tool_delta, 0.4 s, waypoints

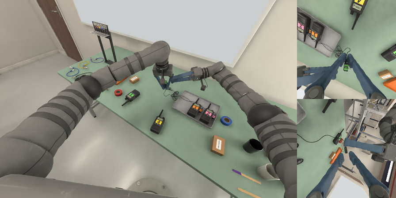R 152 438 559, -95 30 5, -28 -81 -51, 19. L 105 465 523, 22 96 16, -95 17 27, 3. Camera 625, 0 74 67, 100 0 0

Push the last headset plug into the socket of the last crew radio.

R500500533501503499500 L500500500500500500498
